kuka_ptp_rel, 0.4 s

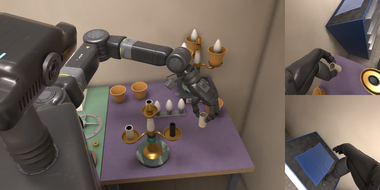R joints 18 108 19 88 107 -90 4, 340 -519 510, 0 0 -100, 100 0 0, 96, tips 15 -12 123, 21 106 124, 4 106 125, -13 107 122, -28 104 102. L joints 97 59 -98 106 98 -50 -9, 468 191 217, 0 0 -100, -59 81 0, 20, tips 14 -29 124, 24 -64 126, 7 -65 126, -10 -43 58, -22 -41 52. Torso joints 379. Base. Camera 91 -308 811, 24 74 -62, 93 -37 -8

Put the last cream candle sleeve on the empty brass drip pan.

R: PTP_REL {A1 -0.13, A2 0.19, A3 0.12, A4 -0.17, A5 0.16, A6 0.00, A7 -0.07}
L: PTP_REL {A1 9.45, A2 10.14, A3 1.08, A4 15.98, A5 -0.43, A6 -6.58, A7 11.71}
L: GRIP(5.5)
SET_torso({t1 -1.1})
